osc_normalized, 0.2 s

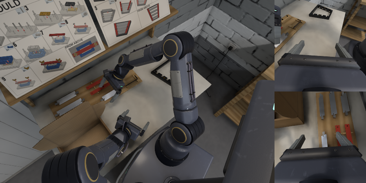R 511 -187 916, 20 61 -76, 95 -31 -1, 110. L 279 -157 949, 5 -84 -54, -100 -6 1, 110. Base. Camera 138 99 1755, 25 -41 -88, -82 -58 4

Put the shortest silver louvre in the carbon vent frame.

[0.098, 0.120, -0.155, -0.004, -0.006, 0.001, -0.27, 0.000, 0.000, 0.000, 0.000, 0.000, 0.000, -1.00, 0.000, 0.000, 0.000]
